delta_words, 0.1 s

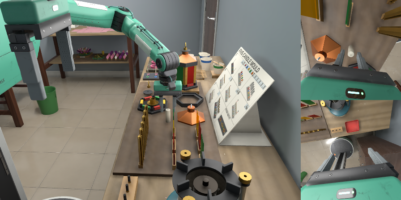R -164 141 375, 0 100 0, -7 0 -100, 110. L 57 500 894, 1 100 -1, -100 1 7, 40. Base. Camera 575, -2 45 89, 100 3 0

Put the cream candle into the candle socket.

R right 0 L down 6 near 1 tipaway 0 close 25 B500500500
